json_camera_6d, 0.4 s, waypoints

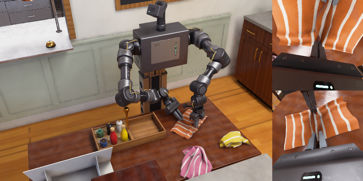R 302 187 1898, 61 79 -5, -65 46 -60, 11. L 391 226 1832, 5 82 57, 65 -45 61, 3. Base. Camera 1272, -4 -82 -57
{"right": {"position": [0.302, 0.187, 1.898], "rotation": [0.452, -0.405, -0.795, -0.649, 0.462, -0.605], "gripper": 0.011}, "left": {"position": [0.391, 0.226, 1.832], "rotation": [-0.755, -0.344, 0.559, 0.655, -0.453, 0.605], "gripper": 0.003}, "base": [0.000, 0.000, 0.000]}

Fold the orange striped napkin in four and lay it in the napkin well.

{"right": {"position": [0.301, 0.181, 1.895], "rotation": [0.453, -0.404, -0.794, -0.649, 0.462, -0.605], "gripper": 0.010}, "left": {"position": [0.389, 0.212, 1.822], "rotation": [-0.754, -0.344, 0.559, 0.655, -0.453, 0.605], "gripper": 0.004}, "base": [0.000, 0.000, 0.000]}
